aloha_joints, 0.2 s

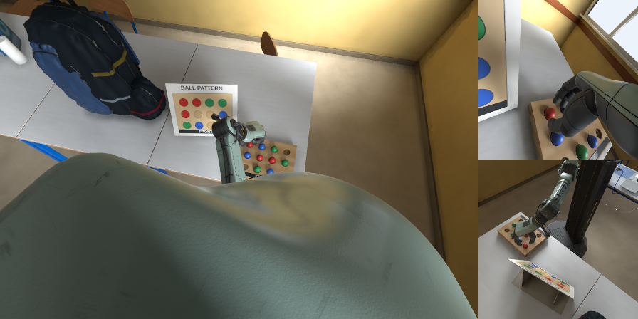R joints -46 7 87 -35 -80 70, 501 286 834, 0 0 -100, 93 -37 0, 37, tips 20 28 148, 30 83 150, 8 84 150, -14 49 79. Torso joints 760. Camera 79 36 1717, 33 24 -91, 59 -81 0
[-0.808, 0.130, 1.514, -0.603, -1.402, 1.213, 0.32, 0.020, 0.028, 0.148, 0.030, 0.083, 0.150, 0.008, 0.084, 0.150, -0.014, 0.049, 0.079, 0.760]

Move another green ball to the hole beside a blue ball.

[-0.803, 0.071, 1.613, -0.598, -1.436, 1.186, 0.31, 0.020, 0.028, 0.148, 0.030, 0.082, 0.150, 0.008, 0.083, 0.150, -0.014, 0.049, 0.079, 0.760]
